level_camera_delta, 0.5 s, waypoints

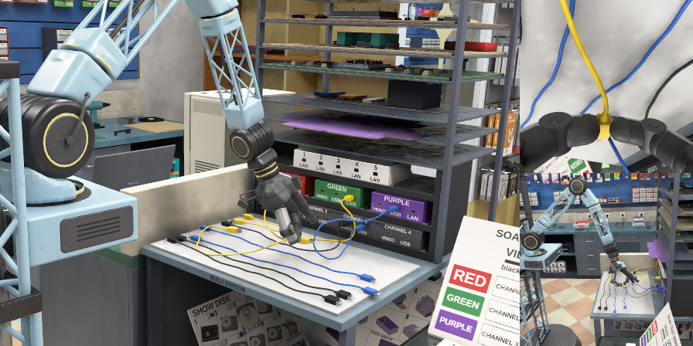R 112 507 1487, 45 89 2, 15 -10 98, 8, tips 0 -18 158, 30 95 176, 0 13 160, -30 103 174. Base. Camera 579, 1 23 97, 100 -3 0

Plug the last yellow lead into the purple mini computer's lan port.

R486435481500500500492t500506497i500500500m500492496r500505496 B500500500
